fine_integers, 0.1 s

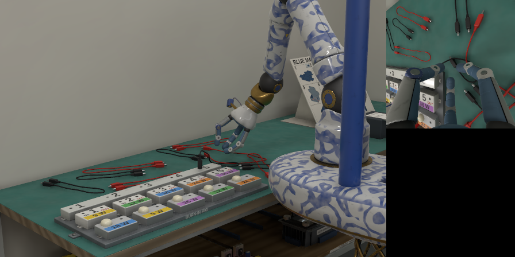R 503 -22 71, 42 42 -81, -46 -66 -59, 27, tips 0 -22 147, 19 11 147, -19 11 146. Base. Camera -785 1352 599, 70 -67 -24, -70 -72 -2
50320,-2157,7130,-24180,8068,-3722,2740,0,-2193,14650,1856,1098,14679,-1885,1058,14629,0,0,0

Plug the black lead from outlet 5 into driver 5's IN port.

49462,-2811,5177,-22731,9160,-3661,2723,0,-2162,14645,1861,1108,14675,-1895,1057,14625,7,-20,1
